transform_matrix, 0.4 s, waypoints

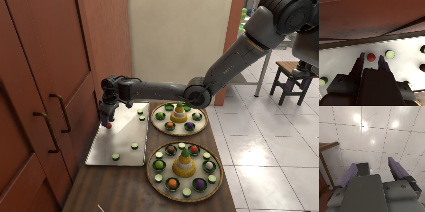R 418 -348 851, 0 0 -100, 0 -100 0, 94. L 357 760 852, 13 21 -97, 85 -53 0, 42. Base. Camera -469 709 1462, 81 -20 -55, -24 -97 0
right matrix: 1.000 0.000 0.000 0.418 0.000 -1.000 0.000 -0.348 0.000 0.000 -1.000 0.851; gripper: 0.094
left matrix: 0.518 0.846 0.130 0.357 0.819 -0.534 0.209 0.760 0.246 -0.002 -0.969 0.852; gripper: 0.042
base: 0.000 0.000 0.000

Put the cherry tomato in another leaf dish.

left matrix: 0.517 0.846 0.130 0.357 0.819 -0.533 0.210 0.761 0.247 -0.002 -0.969 0.837
